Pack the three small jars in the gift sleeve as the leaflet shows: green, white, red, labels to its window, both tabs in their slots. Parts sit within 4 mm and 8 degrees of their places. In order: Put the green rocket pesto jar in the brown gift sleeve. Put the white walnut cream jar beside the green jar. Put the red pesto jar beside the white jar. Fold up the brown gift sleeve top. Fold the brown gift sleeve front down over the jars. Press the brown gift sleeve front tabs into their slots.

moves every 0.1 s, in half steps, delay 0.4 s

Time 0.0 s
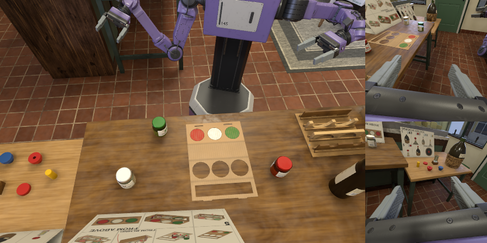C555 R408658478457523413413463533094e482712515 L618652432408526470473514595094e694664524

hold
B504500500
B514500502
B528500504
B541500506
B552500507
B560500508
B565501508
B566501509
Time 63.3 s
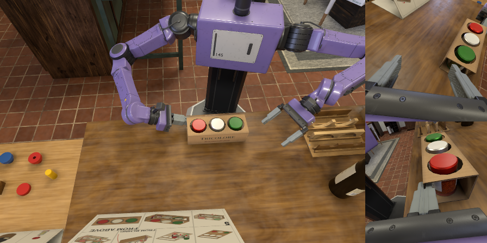C555 R501686376594534505505500400002e427668455 L572671352426556462454500589094e680642423

R499500502500500500500
hold
R499498502500500500510
hold
R500500500
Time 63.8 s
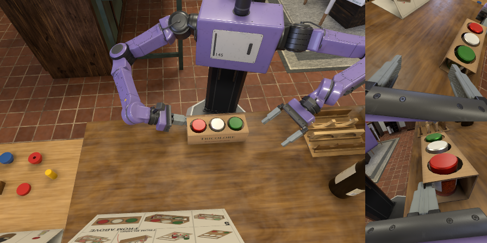C555 R501686376594534505505500400002e427668455 L572671352426556462454500589094e680642423

hold
R498500499
R483498500
R464494499500500500505
R443488497499504502500
R433480494499510504520
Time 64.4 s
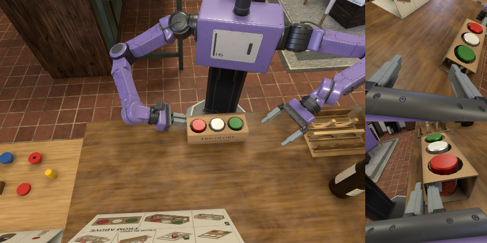C555 R501686376594534505505500400012e427668455 L572671352426556462454500589094e680642423

R433464492502524511500
R438448488503538520517e474444555
R443436487506550526500
R448430488505556528514
R452432488506554526500
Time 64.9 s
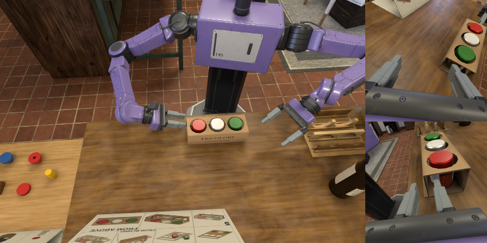C555 R494684376594535503503500400034e426666457 L572671352426556462454500589094e680642423

R454438489506550523505
R462452491505540518500
R473464493501528513500
R485480497500516507500
hold
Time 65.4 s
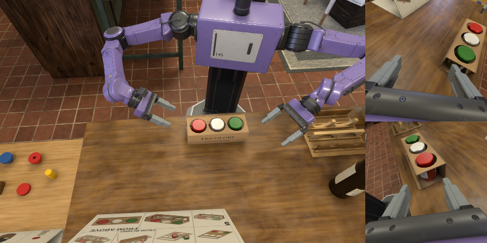C555 R483673374584549477472501404065e421655468 L572671352426556462454500589094e680642423

hold
hold
hold
hold
hold
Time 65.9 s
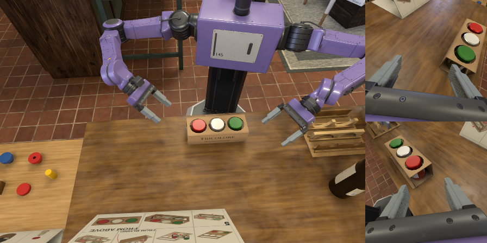C555 R477666372573557462454500411070e420650474 L572671352426556462454500589094e680642423

hold
R498502499
hold
hold
R500500500
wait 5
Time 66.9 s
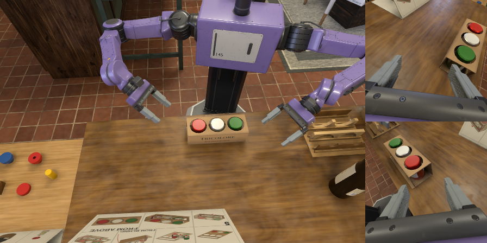C555 R477666372573557462454500411070e420650474 L572671352426556462454500589094e680642423

hold
hold
hold
hold
hold
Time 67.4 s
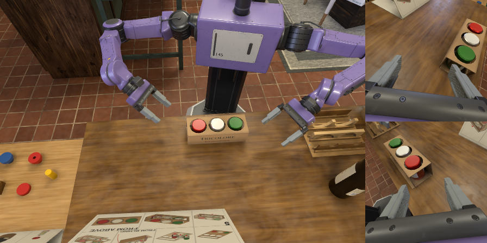C555 R477666372573557462454500411070e420650474 L572671352426556462454500589094e680642423

done
